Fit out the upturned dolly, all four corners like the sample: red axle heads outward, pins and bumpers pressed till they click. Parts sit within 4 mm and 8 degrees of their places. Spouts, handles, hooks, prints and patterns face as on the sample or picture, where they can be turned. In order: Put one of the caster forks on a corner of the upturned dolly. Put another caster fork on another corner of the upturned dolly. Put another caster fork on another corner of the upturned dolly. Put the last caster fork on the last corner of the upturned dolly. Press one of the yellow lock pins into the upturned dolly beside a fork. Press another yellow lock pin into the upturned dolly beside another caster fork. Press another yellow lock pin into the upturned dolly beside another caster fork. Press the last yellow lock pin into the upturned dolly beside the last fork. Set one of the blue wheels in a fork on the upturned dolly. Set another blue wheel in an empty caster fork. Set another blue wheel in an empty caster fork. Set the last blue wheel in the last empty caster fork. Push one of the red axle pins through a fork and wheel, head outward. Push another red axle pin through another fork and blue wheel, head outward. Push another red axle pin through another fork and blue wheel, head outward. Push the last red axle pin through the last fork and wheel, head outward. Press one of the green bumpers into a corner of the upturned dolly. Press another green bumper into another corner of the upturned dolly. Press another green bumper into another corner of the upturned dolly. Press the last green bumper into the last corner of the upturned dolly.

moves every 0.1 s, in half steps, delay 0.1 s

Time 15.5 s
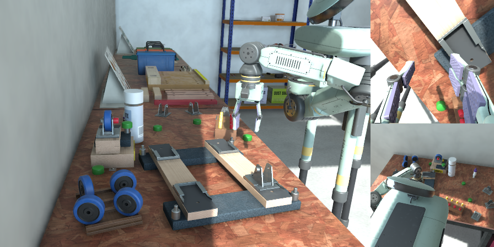C518 R556591541500600499408501540059e631546496

R496506611502534500500
R496506609502534500500e396486507
R498506608502534500500e376500511
R496506609502534500500e359510520
R496506609502534500500e362504536
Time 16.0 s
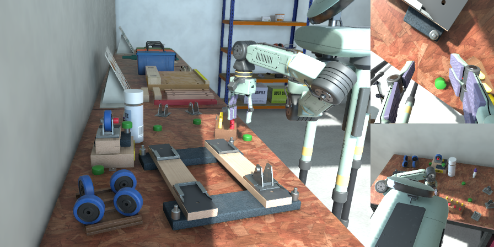C518 R555593571500600499426501567059e602545496

R496506611502534500500e357506553
R496504611502534502500e356516568
R496506609502534500500e370512577
R496506611502534500500e387500592
R496506611502534500500e393512602
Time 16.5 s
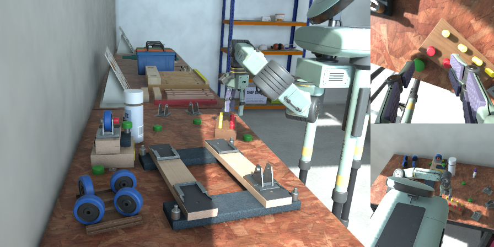C518 R554594601500600499452501588059e564546513

R496508611502534502500e404514608
R498510606502532500500e428502605
R498508608502534500500e445492608
R496508611502534502500e444514614
R494510607502534502500e446534616
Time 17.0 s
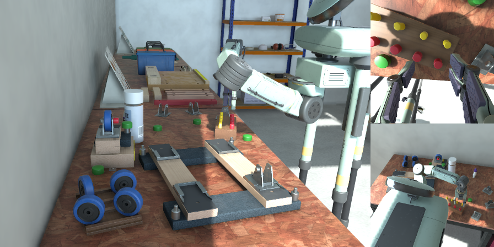C518 R553596631501600499483501598059e540546543

R496512607502534500500
R495514605502532502500
R496516598502530502500
R496518574502522500500e493512569
R496516545502514502500e500504541
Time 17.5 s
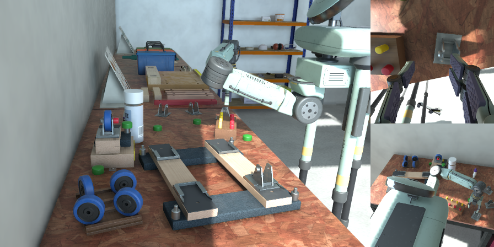C518 R553600660500600499514501599059e530553574

R496510521502508502500
R497502507
hold
hold
R500516500
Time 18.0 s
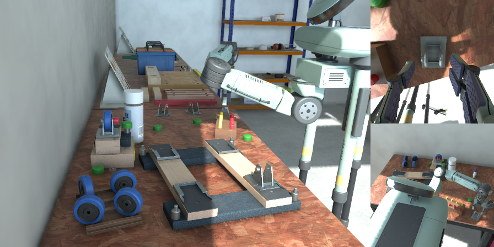C518 R552602666500600500520500598059e530554580

R500532500
R500540498
R500540498e495514497
R500536500
R500528500
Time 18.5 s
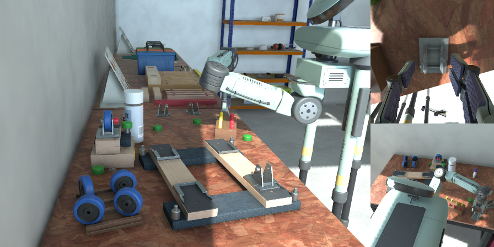C518 R552610666500600500520500598059e529557579

R500516500
hold
hold
R500500500500500500474
hold
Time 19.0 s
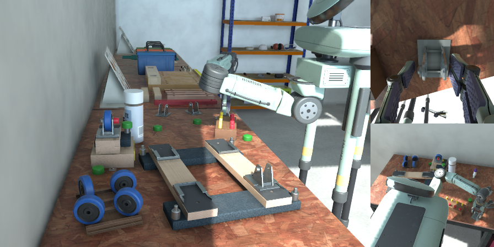C518 R552614666500600500520500598059e528559579

hold
hold
hold
hold
hold
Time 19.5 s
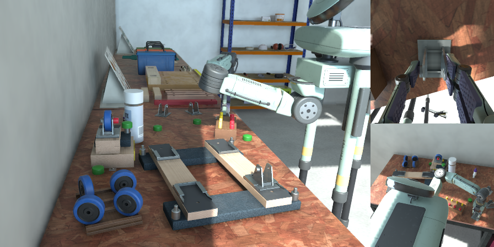C518 R552614666500600500520500598042e528559579

hold
R500478500
R499454494500498500500
R496434470500492500500e511466470
R492426445500484500500e514460442
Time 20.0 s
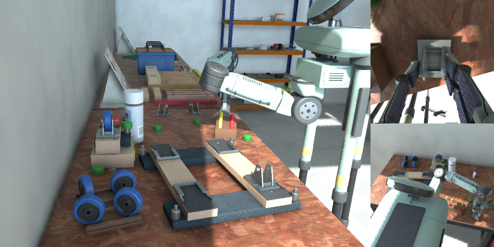C518 R552607665500600500519500598042e529558579

R488438423500480500500e514472424
R485454407500476500500e517482407
R483466399498474498500e522490400
R482472395498474498500e529494397
R482476395498472500500e534500398
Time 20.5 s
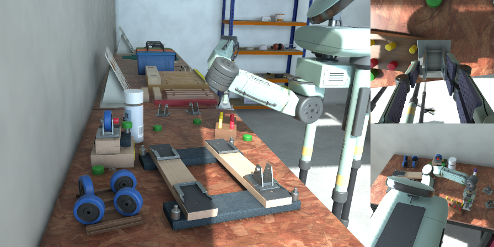C518 R548593641500600500498500600042e534551556

R482480395498472500500e540504399
R482484395500472498500e547510402
R482484395500472498500e551516403
R482486393498472500500e560512407
R482488393498472500500e582492407
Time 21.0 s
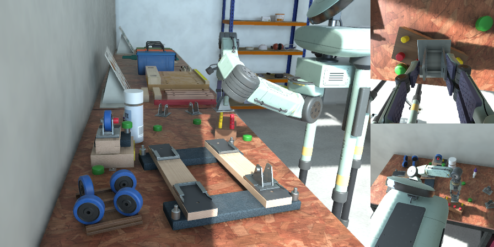C518 R544588612500600501471499596042e546553528

R482490393498472498500e589492412
R484490393498474500500e593492423
R482492395500474500500e599492431
R482492395500472500500e593498442
R482494395498472500500e595490456
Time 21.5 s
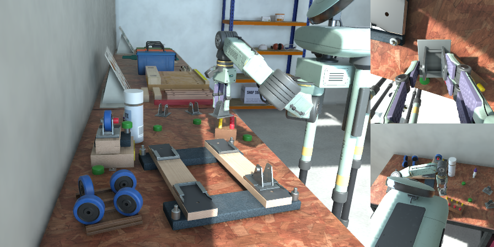C518 R538585579500600501445499584042e576552502

R482494393498472500500e593492462
R482494395500472500500e574508470
R482496393500472500500e577502475
R482496395498474500500e575484488
R482494395498472500500e561492491
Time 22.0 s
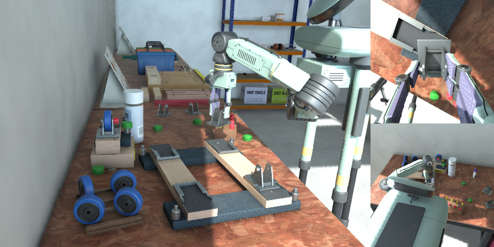C518 R534584550500600501425500566042e599551494

R482496395498472500500e545506490
R480498394498472500500e535510491
R480496394498472500500e530502496
R482496393498472500500e536478506
R482498393498472500500e528476507
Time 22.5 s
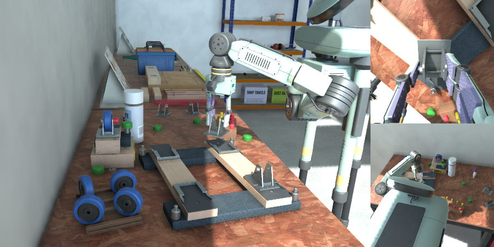C518 R529583524500600501411500546042e608553492

R480498394498472500500e513490504
R480500392500472500500e502502500
R480500394498474502500e494504499
R480502394498472500500e487506498
R480504396498472500500e478502500
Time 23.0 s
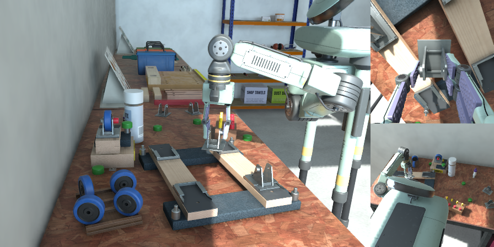C518 R525583494500600501402500521042e611550493

R478506396498472500500e476502502
R478506396498474500500e466502504
R478508394498474500500
R479512398496472501500
R478520396496472501500
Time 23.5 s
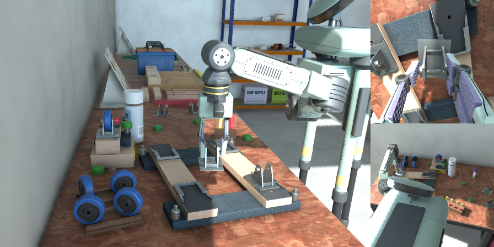C518 R520585464500600501400501495042e602552493

R479524400498474500500
R481534408498476500500e426518518
R481544420496478501500e424520520
R485544444496486501500e442524515
R490536469498492500500e467518510
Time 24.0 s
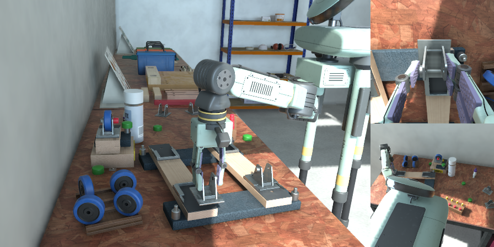C518 R516596438500600501404500471042e580559497

R494520489
R496506499498500500500
hold
hold
R494508511
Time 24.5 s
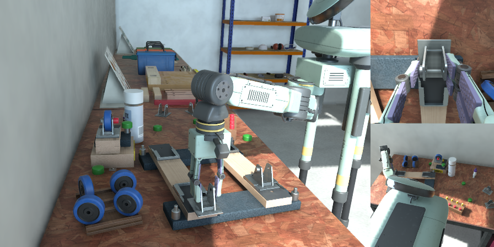C518 R515599437500600500405500470042e579560497

R488518525
R487514537
R486506545
R483502552
R484500554502502500500
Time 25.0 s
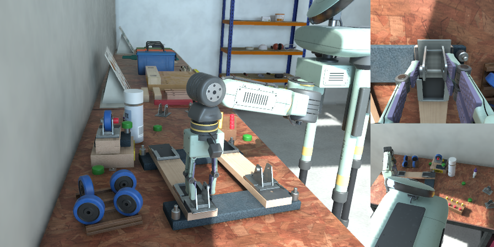C518 R512602446500600499405500470042e585561494

R485500550e512494498
R485500548e512492500
R489498537
R493498526
R496500513
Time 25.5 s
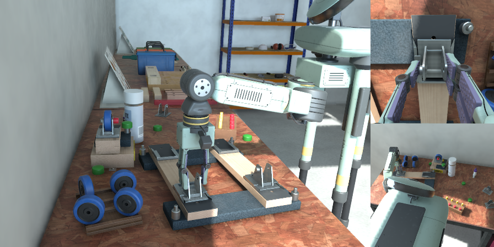C518 R508602458500600500404500470042e589560493

hold
hold
hold
R500500500500500500510
hold
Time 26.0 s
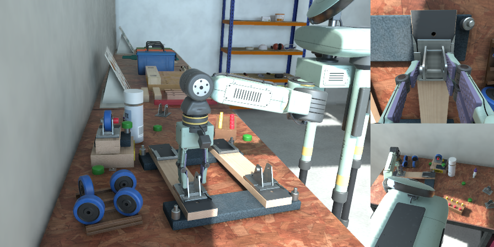C518 R508602459500600500404500471042e589560493

hold
hold
hold
hold
R500476500
R499454506500500500507
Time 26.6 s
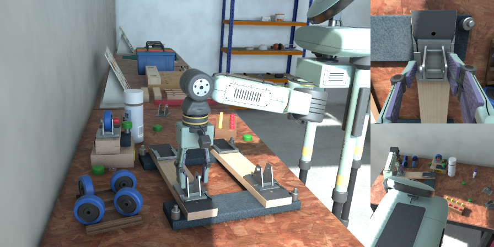C518 R508602459500600500404500471052e589560493

R496448533498502500500
R491454563498504500500e509470506
R488472588500508500500e513476504
R485488605502510500500e513486502
R485498607502508500500e504494501
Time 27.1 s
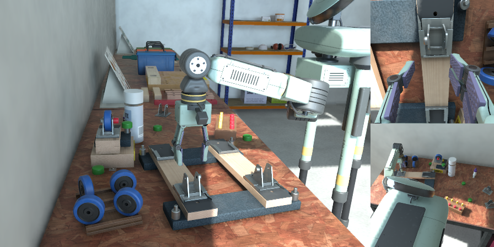C518 R506590474500600499403500475059e591553495

R484500611500508500500e498494502
R484500611502508500500e491494506
R484502611502510500500e483494507
R484504611502510500500e479496508
R484504611502508500500e474494511
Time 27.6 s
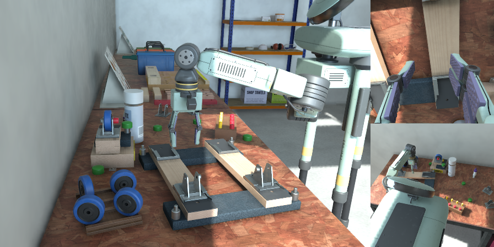C518 R502590504500600499401500483059e588551497

R484504611502508500500e468496514
R485502607502510500500e465494517
R486502608502510500500e459492522
R484504611500508500500e456492525
R483506607500508500500e453492529
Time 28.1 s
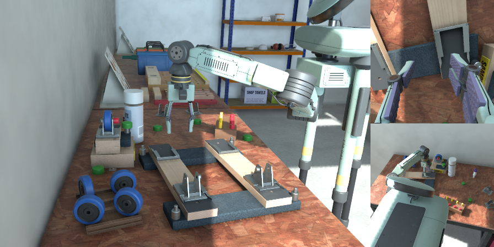C518 R498591532500600500400500491059e580550501

R484504609502510500500e449490534
R486504610502510500500e448494536
R485504607500508500500e446496539
R484506609500508502500e443496545
R483504607502508502500e446494551
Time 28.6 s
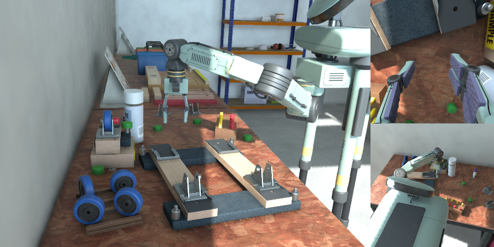C518 R493592565500600499400500500059e562547513

R485504607502510500500e445496555
R486504610502510500500e442498562
R484506611500508500500e447498565
R484506609500508502500e448500571
R485504607500510502500e451502574
